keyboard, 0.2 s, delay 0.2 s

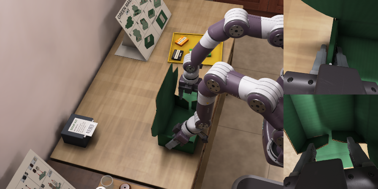R 118 1402 1207, 0 100 0, -94 0 34, 73. L 17 1451 993, -59 81 5, 34 18 92, 22. Base. Camera 1489, -6 75 66, 100 7 0

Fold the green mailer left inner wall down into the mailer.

L> d1 f3 x2
